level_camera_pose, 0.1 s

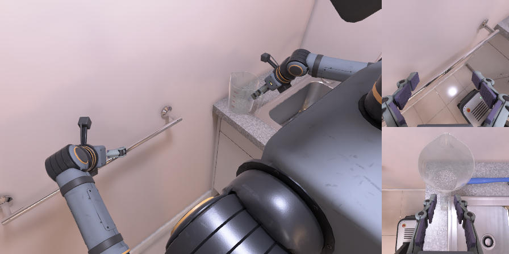R 260 690 788, -31 87 39, 78 0 62, 38. L -258 636 470, 1 73 68, 100 -5 4, 106. Camera 826, -1 75 66, 100 1 0
R565672447469587539578500562038 L436659367501573568600495504106

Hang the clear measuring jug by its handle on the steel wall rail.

R565672447469587539578500562000
